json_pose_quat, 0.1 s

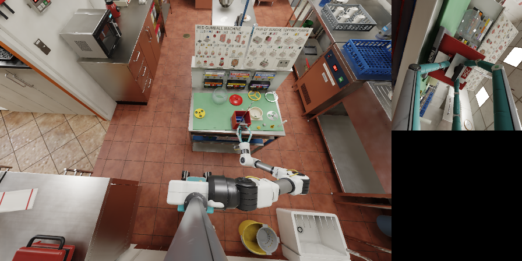R 537 -384 974, 100 2 -3, 3 -3 100, 47, tips 0 -27 199, 25 15 198, -29 17 199. Base. Camera 29 -9 2025, 40 3 -92, 6 -100 -1
{"arm": {"position": [0.537, -0.384, 0.974], "rotation": [0.480, 0.511, 0.503, 0.506], "gripper": 0.047, "thumb": [0.000, -0.027, 0.199], "index": [0.025, 0.015, 0.198], "middle": [-0.029, 0.017, 0.199]}, "base": [0.000, 0.000, 0.000]}

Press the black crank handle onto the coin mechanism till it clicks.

{"arm": {"position": [0.542, -0.384, 0.975], "rotation": [0.480, 0.512, 0.503, 0.505], "gripper": 0.055, "index": [0.034, 0.019, 0.202], "middle": [-0.030, 0.017, 0.201]}}
